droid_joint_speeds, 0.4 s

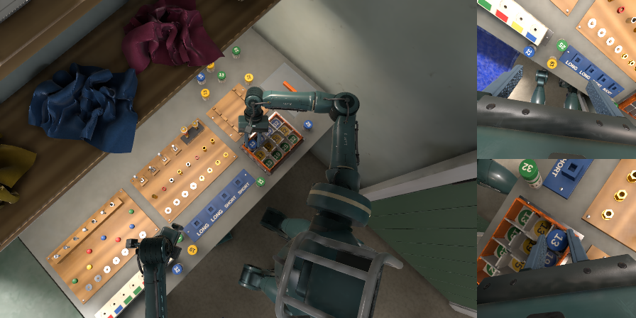R joints 55 78 -62 95 -65 88 -99, 371 -362 65, -20 50 -84, 93 38 0, 35. L joints 108 26 -91 89 106 -97 64, 472 90 231, 0 0 -100, 0 -100 0, 110. Torso joints 276. Base. Camera 292 -33 1239, 9 -21 -97, -93 -38 0

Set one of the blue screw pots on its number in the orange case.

[-0.02, -0.01, -0.01, -0.01, -0.01, -0.03, -0.02, 0.74, 0.00, 0.00, 0.00, 0.00, 0.00, 0.00, 0.00, 0.00, 0.000, 0.000, 0.000, 0.000]
